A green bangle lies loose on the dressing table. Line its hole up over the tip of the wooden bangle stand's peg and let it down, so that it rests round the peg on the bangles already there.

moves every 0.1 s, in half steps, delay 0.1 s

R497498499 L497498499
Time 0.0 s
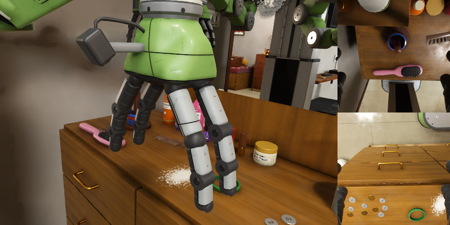C517 R508530316500600500431500573126t518426647i518574647m482574647r482426647e436490333 L485502481500600500569500427126t518574647i518426647m482426647r482574647e422457439

R502502508501502497500t500506500i500494500m500494500r500506500 L493496503
R507510523501506493500t500512500i500489500m500489500r500511500 L486494507
R514520544503512488500t500511500i500489500m500489500r500511500 L474492515
R497498499500500500500t500509499i500490499m500490499r500511499 L497498499
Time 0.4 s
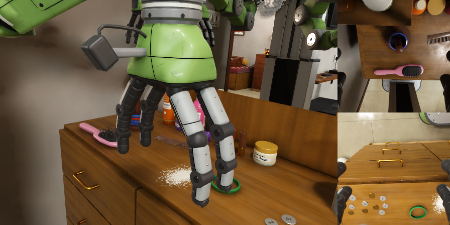C517 R509532319503600500434502575114t518435647i518565647m482565647r482435647e436492333 L483502482500600500569500427126t518574647i518426647m482426647r482574647e421457439

Rt500506500i500489500m500489500r500511500 L507502492
Rt500505500i500489500m500489500r500511500
Rt500506500i500495500m500495500r500505500
Rt500507500i500496500m500496500r500504500
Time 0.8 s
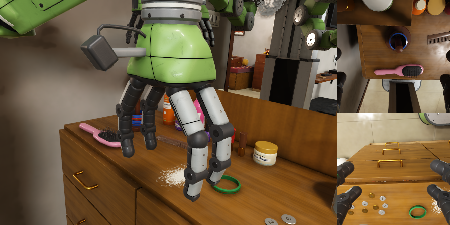C517 R509531318502600500433501574093t518443647i518552647m482552647r482448647e436492333 L484502482500600500569500427126t518574647i518426647m482426647r482574647e421457439

Rt500502500
Rt500508501i500480499m500480499r500519499
Rt500499500i500498500m500498500r500501500
Rt500503500i500496500m500496500r500504500
